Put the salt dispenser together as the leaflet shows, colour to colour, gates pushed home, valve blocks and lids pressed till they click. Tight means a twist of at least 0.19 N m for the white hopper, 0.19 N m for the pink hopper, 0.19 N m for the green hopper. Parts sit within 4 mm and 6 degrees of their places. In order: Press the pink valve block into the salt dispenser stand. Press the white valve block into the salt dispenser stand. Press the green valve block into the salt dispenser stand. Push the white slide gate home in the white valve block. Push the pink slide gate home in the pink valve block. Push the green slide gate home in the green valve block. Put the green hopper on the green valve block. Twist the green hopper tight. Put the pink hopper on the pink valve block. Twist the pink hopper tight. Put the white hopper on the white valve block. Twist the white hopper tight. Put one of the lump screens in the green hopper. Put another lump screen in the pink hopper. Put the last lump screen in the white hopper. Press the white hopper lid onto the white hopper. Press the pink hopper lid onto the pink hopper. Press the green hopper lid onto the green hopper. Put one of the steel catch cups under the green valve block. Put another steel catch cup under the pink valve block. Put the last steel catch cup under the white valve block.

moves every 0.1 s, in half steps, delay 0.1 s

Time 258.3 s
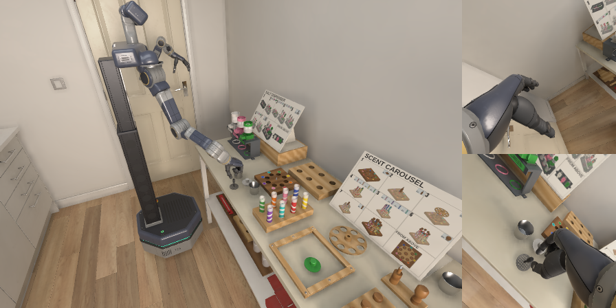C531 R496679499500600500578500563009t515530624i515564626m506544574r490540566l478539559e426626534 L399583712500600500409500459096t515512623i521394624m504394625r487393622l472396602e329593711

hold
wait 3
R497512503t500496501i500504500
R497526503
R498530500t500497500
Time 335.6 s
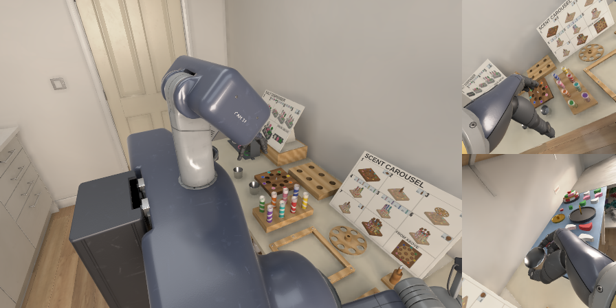C531 R646645321570542557563500423032t515514624i515578626m506545563r490543556l478542550e526666310 L517618449500600500409500458096t515512623i521394624m504394625r487393622l472396602e446628447

hold
B500502500
B499505500
B499509500
B499513500
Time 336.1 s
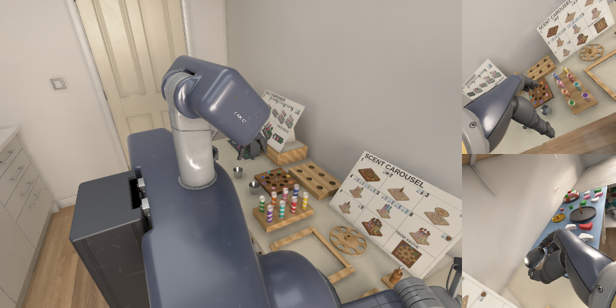C531 R646645322570542557563500423032t515514624i515578626m506545563r490543556l478542550e525666312 L516618450500600500409500458096t515512623i521394624m504394625r487393622l472396602e445628449

B498517500
B498520500
B498523500
B497526500
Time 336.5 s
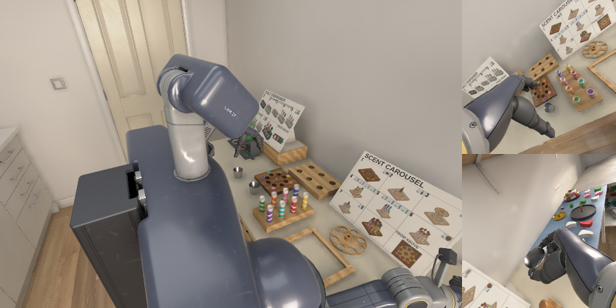C531 R641645329570542557563500423032t515514624i515578626m506545563r490543556l478542550e521666319 L512618457500600500409500458096t515512623i521394624m504394625r487393622l472396602e440628456

B497530500
B497533500
B496537500
B495540499
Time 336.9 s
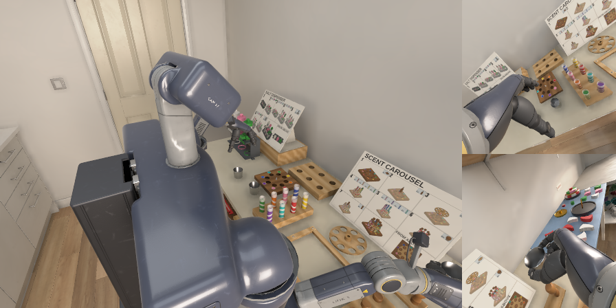C531 R634645341570542557563500423032t515514624i515578626m506545563r490543556l478542550e513666332 L505618469500600500409500458096t515512623i521394624m504394625r487393622l472396602e433628469

B495542499
B495545500
B495548500
B495551500
